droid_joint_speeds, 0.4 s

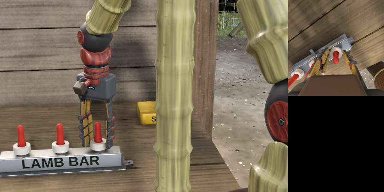R joints -34 34 29 72 0 45 54, 585 377 80, 0 0 -100, -34 -94 0, 51. Torso joints 281. Camera -577 209 604, 94 4 -33, 4 -100 0

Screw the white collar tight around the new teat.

[0.00, 0.00, 0.00, 0.00, 0.00, 0.00, -1.97, 0.61, 0.000]
